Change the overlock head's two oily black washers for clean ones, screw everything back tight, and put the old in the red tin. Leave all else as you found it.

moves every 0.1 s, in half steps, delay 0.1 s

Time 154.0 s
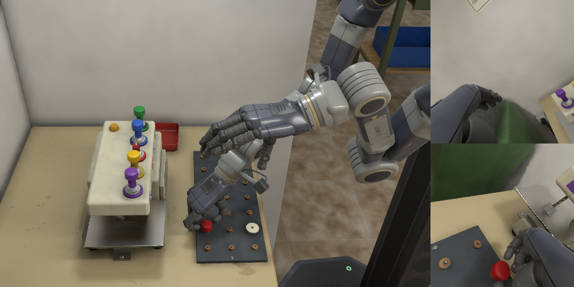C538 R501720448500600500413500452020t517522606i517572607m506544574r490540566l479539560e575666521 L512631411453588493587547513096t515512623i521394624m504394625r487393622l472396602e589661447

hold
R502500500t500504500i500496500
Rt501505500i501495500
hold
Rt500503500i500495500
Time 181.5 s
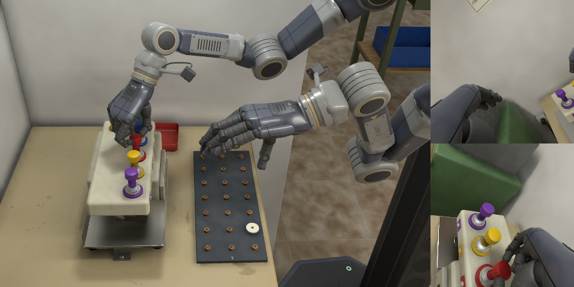C538 R460668465500600500443500418012t518527607i518565608m507543574r490540566l478539559e537642522 L512631411453588493587547513096t515512623i521394624m504394625r487393622l472396602e589661447

R502500500500536500500t500504498i501495498m500500497r500500497
R504500502502574498500m500500497l501500497
R504500500500598500500t501506498i501494498m500500497r500500497
R504500500500606500500i501493498m500500497r500500497l501500498e512510469
R504500500500608500500m500500497l500500498
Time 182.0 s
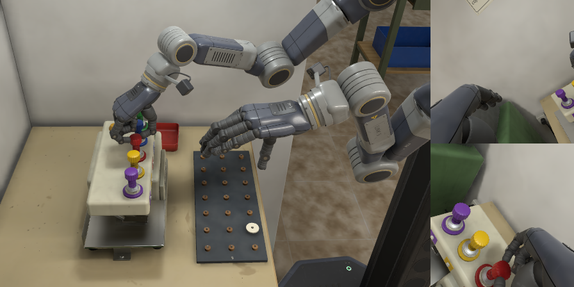C538 R460668465500600500407500463011t517528606i518565607m507543570r490540562l479540556e541647520 L512631411453588493587547513096t515512623i521394624m504394625r487393622l472396602e589661447

R504500500502610500500m500500497r500500497l500500498
R504500498502610500500
R504500498500610500500m500500497r500501497l500501498
R504500498500598500500t500503499i500496499m500500499r500500499l500500499
R504500498502564500500t500501500i500499500m500500501r500500501l500500501
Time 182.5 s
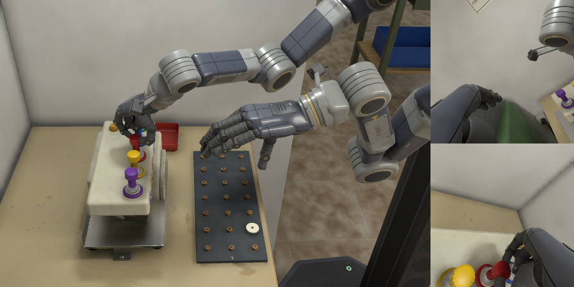C538 R460668465500600499421500561011t517528607i518565608m507543566r490540559l478540553e538639503 L512631411453588493587547513096t515512623i521394624m504394625r487393622l472396602e589661447

R504500500502530500500t500499500i500501500
R504500500500500500500t501497500i500503500
R502500500500466500500t501495500i500504500
R502500502500428498500e512550561
R502500504500402498500t500498500i500502500m500500501r500500501l500500501
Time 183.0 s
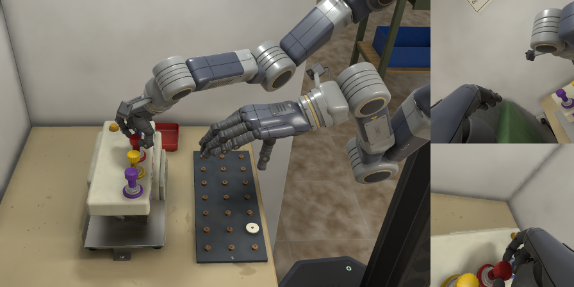C538 R460669465500600500416500555017t517524607i518569608m507543567r490540560l478540555e538639503 L512631411453588493587547513096t515512623i521394624m504394625r487393622l472396602e589661447

R500498504500392500500m500500504r500500502l501499502
R500498502500392502500m500500505r500499503l501499504
R500498500500392500500t500501500m500500505r500500502
R500498498498392500500t500505500i500495500m500500504r500500504l500500503
R500498498498394500500
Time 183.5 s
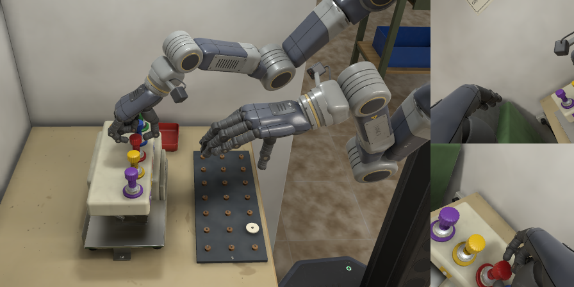C538 R460669465500600501406501465018t517523607i517570608m507543573r490540563l479539558e541647517 L512631411453588493587547513096t515512623i521394624m504394625r487393622l472396602e589661447

R500498500498406500500t500505500
R500496500498434500500t500501500
R500498500498464500500t499500499i500498499m500500499
Rt500502498i501495498m500500497r500501498l500501498
Rt500503498r500500497l501500497
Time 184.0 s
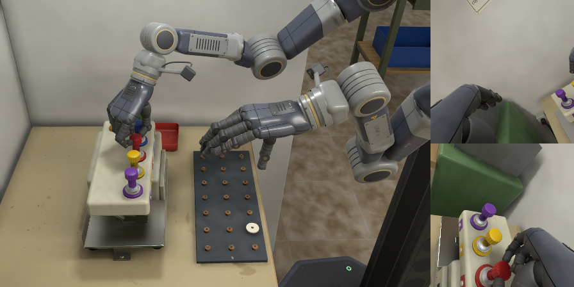C538 R459669465499600500445500416012t517526607i517565608m507543574r490540566l479539559e536642522 L512631411453588493587547513096t515512623i521394624m504394625r487393622l472396602e589661447

R502498500500500500500m500500497
Rm500500497r500500497l501500498
R502498500500502500500m500500497r500500497l500500498
R502498500500514500500m500500497
R504498500500534500500i500497499m500501498r500501498l500501498e508510503
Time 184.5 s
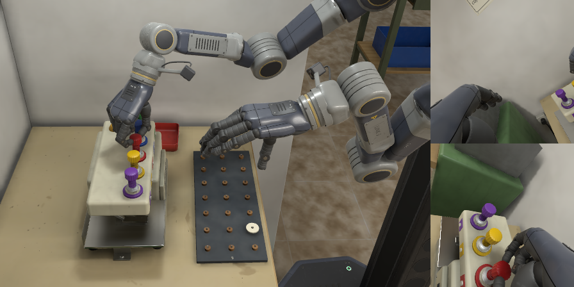C538 R459669465499600500442500419011t518528606i518564608m507543569r491540561l479539555e537642522 L512631411453588493587547513096t515512623i521394624m504394625r487393622l472396602e589661447

R504500500500566498500
R504500502500592498500
R504498500502604500500
R504498500502608500500i501495498
R504498500500610500500t500502499m500500499r499501499l500500499
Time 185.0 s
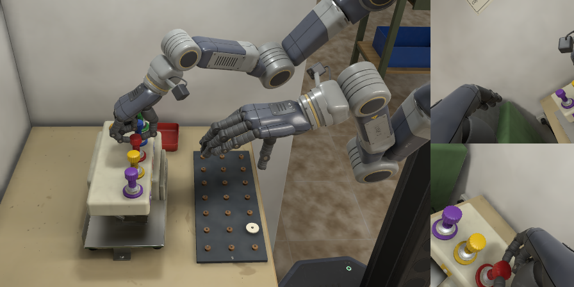C538 R460669465501600500402501479011t517528606i517565608m507544567r491541560l479540554e541647519 L512631411453588493587547513096t515512623i521394624m504394625r487393622l472396602e589661447

R504498500500610500500t500503499i501494498m500500498r499501498
R504498500502610500500m500500497l500501498
R504498498502602500500i501496499m500500498
R504498498502570500500t500501499i500499499m500500501r500500501l500500501
R504498500502536500500t500499500i500501500m500500502
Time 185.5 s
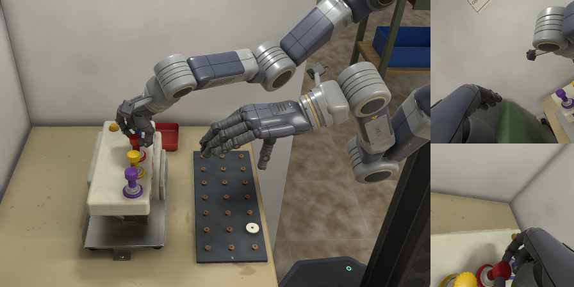C538 R460669465500600500431500573011t517528607i518565608m507544565r490542558l478541552e537634497 L512631411453588493587547513096t515512623i521394624m504394625r487393622l472396602e589661447

R504498502502504500500t501497500i500502500
R502498502500474498500t501495501i500503500
R502500502500436498500t500496501i499503500e510544555
R502500502500406498500t500498499i500503499m500500501
R502500502500394500500t500500499i500502499m500499504r500500502l501499502
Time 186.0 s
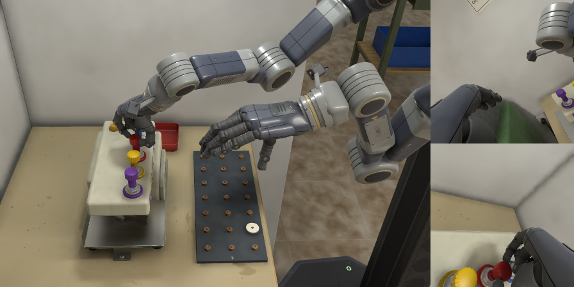C538 R460669465501600500409500540018t517523607i517569608m507544567r490542559l478541554e539641506 L512631411453588493587547513096t515512623i521394624m504394625r487393622l472396602e589661447

R500500502500390500500m500499505r500500503l501499504
R500500500500390500500m500500505r500501503
R500498500498392500500t500505500i500495500m499500504r500499505l500499504
R500498500498394500500
R500498500498402500500m500500502
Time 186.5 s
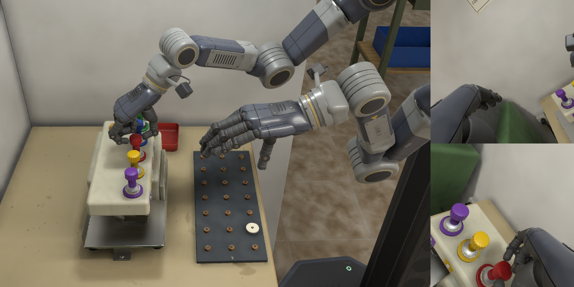C538 R460669465500600501413501450015t517526606i517568607m506543573r490541564l479539559e541647519 L512631411453588493587547513096t515512623i521394624m504394625r487393622l472396602e589661447

R500498500498430500500t499500500i500500501
R500498500498462500500i500498499m500501500
R502498500498494498500t500502498i501496498m500500497r500500497l501501498
R502498500500522498500t500505498i501494497
R504500500500558498500m500500497r500500497l501501497
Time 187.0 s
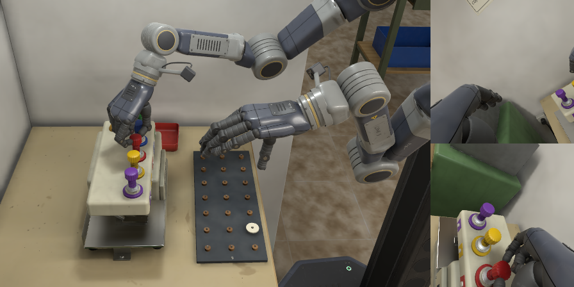C538 R459669465500600500437500422011t517527606i518564607m506543572r490540564l479540558e537643522 L512631411453588493587547513096t515512623i521394624m504394625r487393622l472396602e589661447

R504498500500588500500t501506498i501494498m500500497r500500497l501500497
R504498500502604500500m500500497e514514475
R504498500502608500500m500500497r500500497l500500498
R504498500500610500500m500500497r500500497l500500498
R504498500500610500500m500500497l500500498
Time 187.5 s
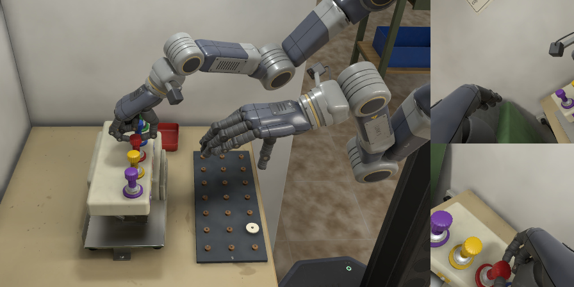C538 R460669465501600500400501495011t517528606i518565607m506544568r490540560l479540555e541646517 L512631411453588493587547513096t515512623i521394624m504394625r487393622l472396602e589661447

R504498498502610500500m500500497r500501497l500501498
R504498498502606500500t500504498i500495498l500500498
R504498498502578500500t500502499i500498499m500500501r499500500l501500500
R504498498502544500500t500499500i500501500r500499502l500500501
R504498500500510500500t500497500i500502500l500500502
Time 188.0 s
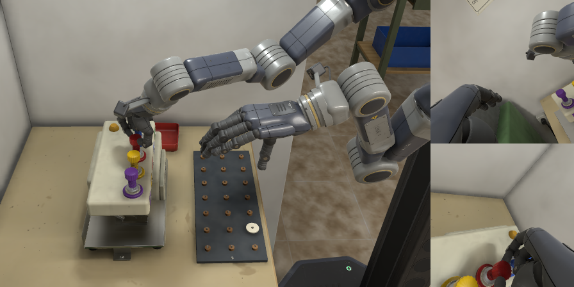C538 R460669465500600500435500576011t516528606i517566607m506544566r490540558l479540553e536633496 L512631411453588493587547513096t515512623i521394624m504394625r487393622l472396602e589661447

R502498502500482500500t500496501i500503500
R502500502500444500500t500496500
R502500502500408498500t500498500i500502500m500500501e517558575
R502500504500394498500m500500504r500500502l500500502
R500498502500392500500m500500506
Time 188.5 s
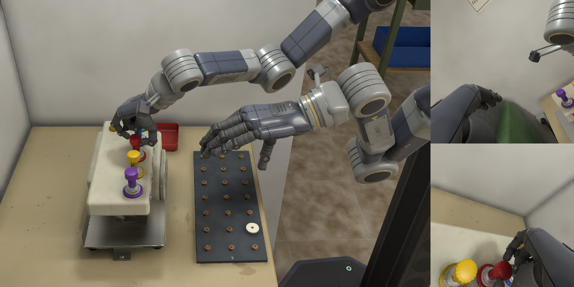C538 R460669465501600500406501534017t517524607i517569607m506544567r490540560l478540554e539641505 L512631411453588493587547513096t515512623i521394624m504394625r487393622l472396602e589661447

R500498500500392500500i499501500
R500498500498392500500t501504500i500497500m500500504r500500505l501499504
R500498500498392500500t501505500i500495500
R500500500498396500500
R500498500498422500500t500501500i500499500
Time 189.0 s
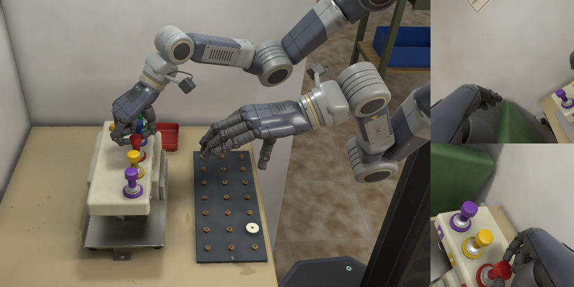C538 R460669465500600501423501437012t517527607i517566608m506543574r490540565l479539559e540646521 L512631411453588493587547513096t515512623i521394624m504394625r487393622l472396602e589661447

R500496500498456500500t499500499i500499499
R502498500498488500500t499503498i501496498m500500497r500500497l500500498
R502498500498516500500t500504498l501500497
R502500500500552498500t500502499i500498499m500500497e514516501
R504500500502584498500t500502500i500498500m500500497r500500497l501500497
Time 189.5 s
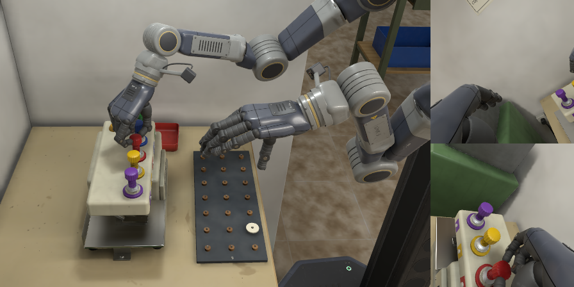C538 R460669465500600500429500429011t517527606i518565607m506543571r490540563l479539557e538644522 L512631411453588493587547513096t515512623i521394624m504394625r487393622l472396602e589661447

R504500500500602500500t501503499i500497499m500500497r500500497
R504500500500608500500t501503499m500500497l500500498
R504500500502610500500t501504499i501495499m500500497r500501497l500501498
R504500500502610500500t501504498i501495498m500500497l500501498
R504498500502610500500t501505498i501494498m500500497r500501498l500501498
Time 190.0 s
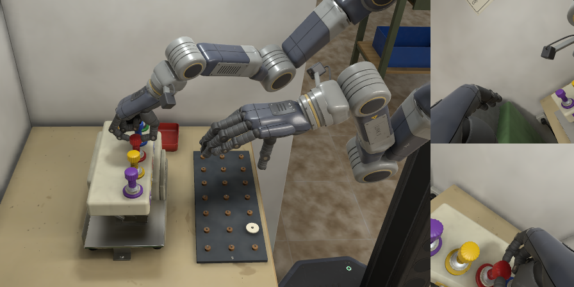C538 R460669465500600500403501523011t517528607i518565607m506543566r491540559l479540554e540644510 L512631411453588493587547513096t515512623i521394624m504394625r487393622l472396602e589661447

R504500498502608500500r500501498
R504498498502584500500t500502499i500497499m500501500r500500499
R504498500500550500500t500499500i500501500m500500502r500500501l500500501
R502498500500516500500t500498500i500502500
R502498500502488500500t500496501i500503500
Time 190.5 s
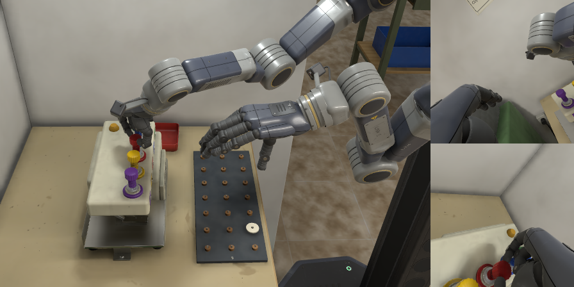C538 R460669465500600500435500576012t517528606i517566608m506544566r491541558l479540553e536633496 L512631411453588493587547513096t515512623i521394624m504394625r487393622l472396602e589661447

R502500502500450500500t500496501i500503500
R502500504500414498500t500498500e515556573
R502500504500396498500i500502500m500500502r500500502l500500502
R502500502500392500500t500500499m500500505r500499504l500499504
R500500500500392500500m500500506
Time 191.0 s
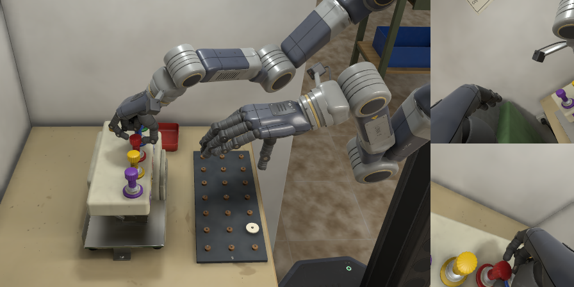C538 R460669465501600501402501518017t517524607i517570608m506543568r491541560l479540555e540643509 L512631411453588493587547513096t515512623i521394624m504394625r487393622l472396602e589661447

R500498498498392500500t501502500i500498500m500500506r499500505l500499504
R500498500498392500500t501505500i500495500
R500498500498394500500
R500496500498416500500i500496500r500500501
R500496500498450500500t499498500i500499500
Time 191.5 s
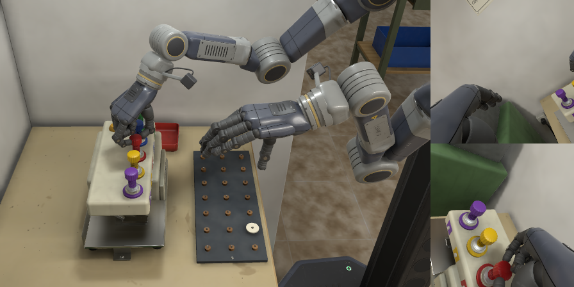C538 R460669465500600501432500427012t518527607i517566608m506543574r490540566l478539559e539645522 L512631411453588493587547513096t515512623i521394624m504394625r487393622l472396602e589661447

R500498500498476500500t499501499i500498499m500500499r500500499l501500499
R502498500t499504498i501496498m500500497r500500497l501500497
R502498500500498498500t500503498
R502498500t500505499i501495499m500500497r500500497
Rm500500497r500500497l501501497
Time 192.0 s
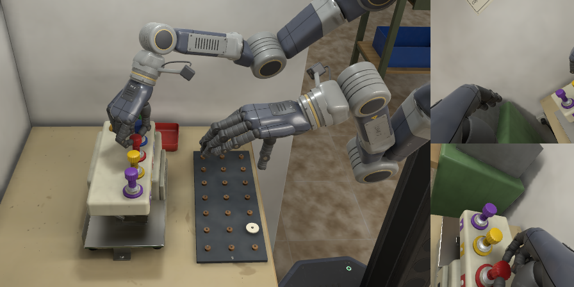C538 R459669465500600500446500416011t517527606i518565607m506543571r490540563l479539557e536641522 L512631411453588493587547513096t515512623i521394624m504394625r487393622l472396602e589661447

R502498500500508500500m500500497
R502500500500520500500t500505498m500500497r500500497
R504500500500546500500i501495498m500500497r500501497l500500498
R504500500502578500500m500500497l500500498
R504500500502598500500
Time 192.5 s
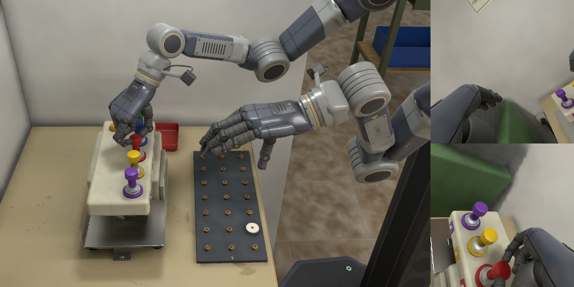C538 R460669465500600500425500433011t517528607i518565608m506543567r490540559l479540554e538644522 L512631411453588493587547513096t515512623i521394624m504394625r487393622l472396602e589661447

R504500500500606500500t501504498i500495498m500500497r500501498l500501498e510508467
R504500500500610500500
R504500500500610500500
R504500500502610500500m500501499r499501499l500501500
R504500498502610500500
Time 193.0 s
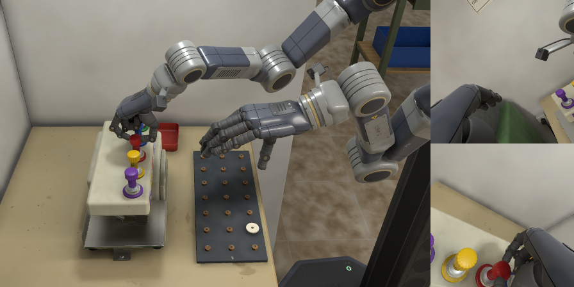C538 R460669465500600499404501529011t517528607i517565608m506543564r490541557l478541551e540645511 L512631411453588493587547513096t515512623i521394624m504394625r487393622l472396602e589661447

R504500498502590500500t500502499i500498499r500501500
R504500498502558500500t501500500i500499500m500499501r501499500l500499500
Rt500498500i500501500
R504498502500492498500t500496500i500503500
R502498502500458498500t500495501i500504500
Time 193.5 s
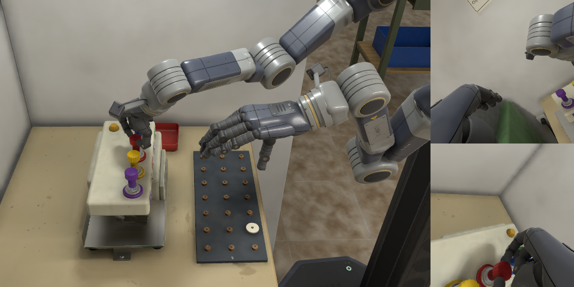C538 R460669465500600500432500574013t517526607i517567608m506543564r491541557l478541551e536634497 L512631411453588493587547513096t515512623i521394624m504394625r487393622l472396602e589661447

R502500502500422500500t500497500e515554567
R502500502500398500500i500502500m500500503r500499502l501500502
R502500504500392500500m500500506r499499505l501499503
R500498502498392500500m500500506
R500498500498390500500t500501500m500500506l500499505
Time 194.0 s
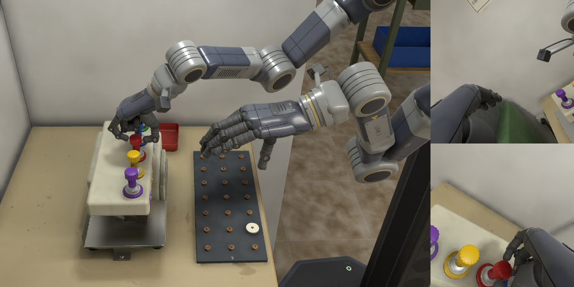C538 R460669465501600501400501491018t517523607i517570608m506543569r490540561l479540554e541647515 L512631411453588493587547513096t515512623i521394624m504394625r487393622l472396602e589661447

R498498500498392500500t500505500i500495500m500501505r500500506l500499506
R500498500498396500500r500500505
R500496500498412500500t500505500
R500496500498442500500i500499500
R500498500498474500500t500499499i501498499
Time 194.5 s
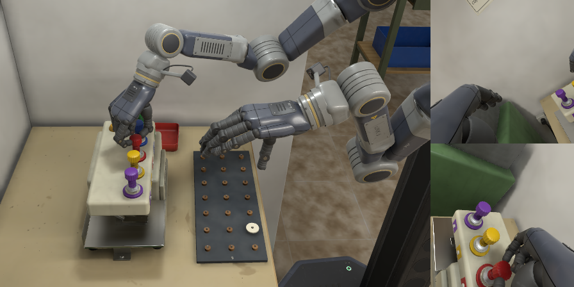C538 R460669465500600500438500421012t517527607i517566608m506544574r490540566l478539560e538643522 L512631411453588493587547513096t515512623i521394624m504394625r487393622l472396602e589661447

R502498500500504500500t500501498i501495498m500500498r500501498l500501498
R502500500500536500500t500504497i501493497m500500497r500500497l501500497
R504500500500572500500i501494497l501501497e520522497
R504498502500598500500t500506498i501493497m500500497r500500497l501501497
R504498500500606500500m500500497r500500497
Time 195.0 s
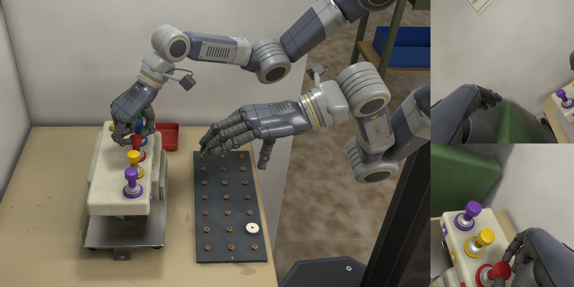C538 R460669465500600500411500454011t517528606i518565608m507544571r490540563l479540557e541646521 L512631411453588493587547513096t515512623i521394624m504394625r487393622l472396602e589661447

R504498500500608500500m500500497l500500498
R504500500500610500500m500500497r500500497l500500498
R504500500502610500500
R504498500502610500500m500500497r500501497l500501498
R504498498502596500500t501503499i501495499m500500499r500500499l500500499
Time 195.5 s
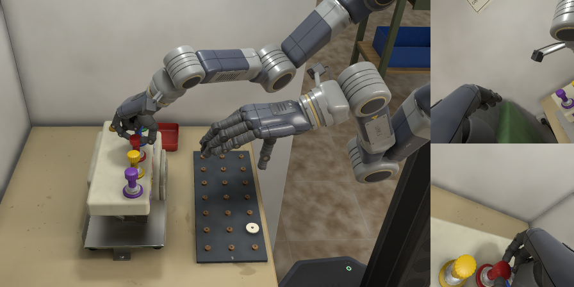C538 R460669465500600500416500554011t517528607i517565608m507544567r490540559l479540554e538639503 L512631411453588493587547513096t515512623i521394624m504394625r487393622l472396602e589661447

R504498500502564500500t500501500i500499500m500500501r500500501l500500501
R504498500500530500500t500499500i500501500
R504498500500498498500t500497500i500503499
R502500502500466498500t500495500i500504499
R500500502500428500500e512550561
